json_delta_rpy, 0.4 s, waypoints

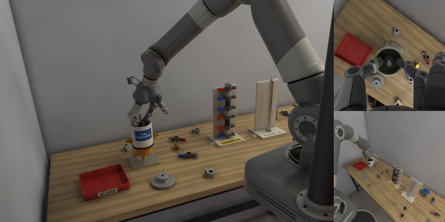R 654 236 206, 36 13 -92, 37 -93 1, 35, tips 0 -30 176, 30 120 162, 0 29 178, -30 123 158. Camera -330 645 642, 82 -44 -36, -49 -87 -6

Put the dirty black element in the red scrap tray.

{"arm": {"position": {"x": -0.8, "y": 1.0, "z": -2.0}, "grip": 0.19, "thumb": {"thumb_x": 0.0, "thumb_y": 4.0, "thumb_z": -0.2}, "index": {"index_x": 0.0, "index_y": 4.5, "index_z": -4.1}, "middle": {"middle_x": 0.0, "middle_y": -3.7, "middle_z": -0.1}, "ring": {"ring_x": 0.0, "ring_y": 1.8, "ring_z": -1.9}}}
